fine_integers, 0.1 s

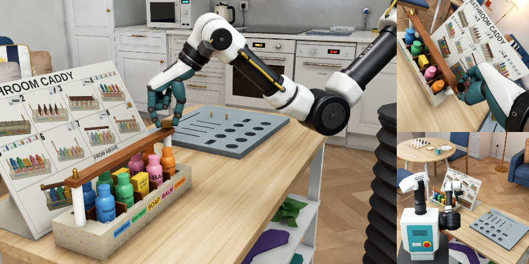R 633 -250 158, 0 2 -100, 98 -21 0, 11, tips 11 29 125, 20 64 126, 7 45 69, -10 42 61, -21 41 56. Base. Camera 772 625 429, -23 -92 -32, -97 24 -1
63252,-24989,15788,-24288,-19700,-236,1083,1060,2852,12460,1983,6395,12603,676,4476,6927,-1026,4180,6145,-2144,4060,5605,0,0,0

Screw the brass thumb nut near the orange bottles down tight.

63201,-25012,15765,-24292,-19686,-209,0,1937,4208,12100,1736,5055,12198,675,4471,6892,-1030,4175,6139,-2140,4066,5578,-4,-2,-2
